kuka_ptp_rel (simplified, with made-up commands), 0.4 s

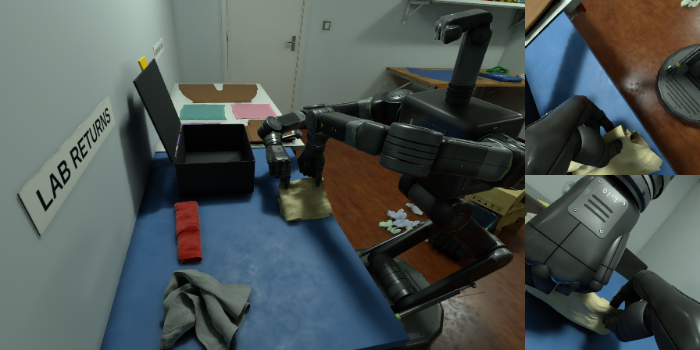R joints 76 37 -68 82 128 -58 -65, 531 -45 76, -3 48 -88, 0 88 48, 0, tips 15 39 124, 16 55 124, 7 45 63, -10 43 56, -22 42 51. L joints 112 7 -102 90 106 -73 -9, 421 -45 77, -3 50 -87, 1 87 50, 0, tips 16 -39 123, 16 -55 124, 6 -45 63, -10 -43 56, -22 -41 51. Torso joints 188. Base. Camera 772 659 577, -19 -82 -53, -98 19 5

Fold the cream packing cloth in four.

L: PTP_REL {A1 0.06, A2 0.33, A3 0.06, A4 0.28, A5 0.01, A6 -0.07, A7 -0.04}
